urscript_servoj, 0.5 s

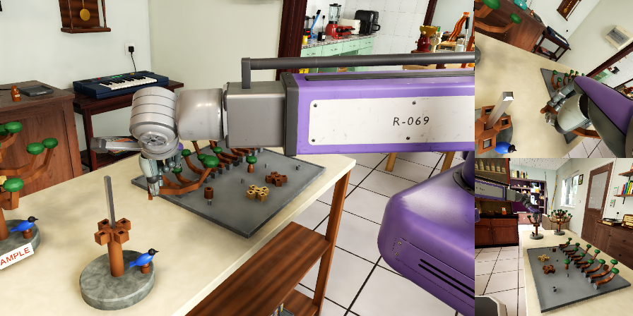R joints -52 85 59 -43 -78 84, 503 380 179, 9 -5 -99, 90 -43 10, 7, tips 15 37 121, 24 59 122, 6 58 122, -8 29 64, -17 31 56. Torso joints 706. Base. Camera -75 624 531, 72 -55 -42, -59 -81 5
servoj([-0.9094, 1.4815, 0.059, -0.7481, -1.3699, 1.4710])
rq_move(235)
set_thumb([0.015, 0.037, 0.121])
set_index([0.024, 0.059, 0.122])
set_middle([0.006, 0.058, 0.122])
set_ring([-0.008, 0.029, 0.064])
set_little([-0.017, 0.031, 0.056])
set_torso([0.706])
set_base([0.000, 0.000, 0.0000])

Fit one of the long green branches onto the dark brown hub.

servoj([-1.0086, 1.5004, 0.116, -0.7129, -1.7048, 1.8304])
rq_move(255)
set_thumb([0.016, 0.052, 0.115])
set_index([0.023, 0.053, 0.120])
set_middle([0.006, 0.049, 0.118])
set_ring([-0.008, 0.029, 0.063])
set_little([-0.017, 0.031, 0.057])
set_base([0.000, 0.000, -0.0001])
